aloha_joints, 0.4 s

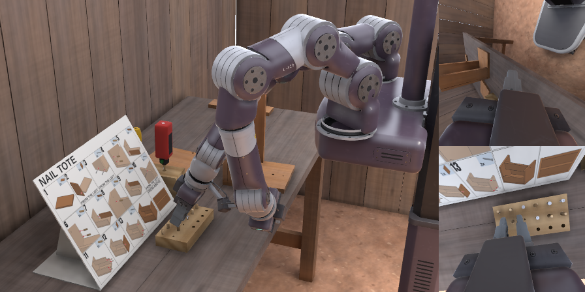R joints -52 92 -11 63 133 -27 -87, 467 212 830, 42 0 -91, 0 -100 0, 22. L joints 53 50 42 103 46 38 77, 208 223 894, -1 -75 -67, 0 67 -75, 0. Torso joints 826. Base. Camera -126 1428 1663, 33 -84 -42, -93 -37 0
[0.927, 0.864, 0.727, 1.789, 0.798, 0.659, 1.348, 0.00, -0.908, 1.607, -0.190, 1.105, 2.322, -0.473, -1.518, 0.23, 0.826, 0.000, 0.000, 0.000]

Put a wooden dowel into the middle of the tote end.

[0.927, 0.864, 0.727, 1.789, 0.799, 0.659, 1.348, 0.00, -0.909, 1.667, -0.189, 1.039, 2.316, -0.477, -1.511, 0.23, 0.826, 0.000, 0.000, 0.000]
